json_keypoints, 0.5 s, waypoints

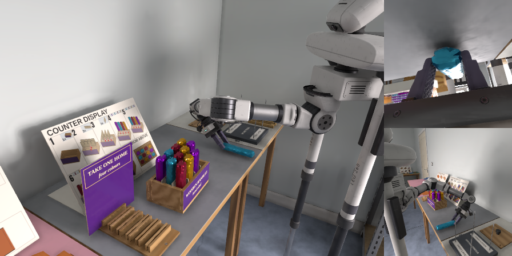R 522 -245 29, -56 43 -71, -61 -79 0, 39. Base. Camera 819 915 633, -11 -91 -40, -99 10 3
{"arm": {"points": [589.3, -296.6, 113.6, 540.0, -221.8, 28.6, 504.4, -268.3, 28.5]}, "base": [0.0, 0.0, 0.000]}

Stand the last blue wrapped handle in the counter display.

{"arm": {"points": [588.5, -158.2, 254.6, 584.2, -116.7, 138.8, 552.0, -161.4, 137.1]}, "base": [0.1, -0.1, 0.000]}
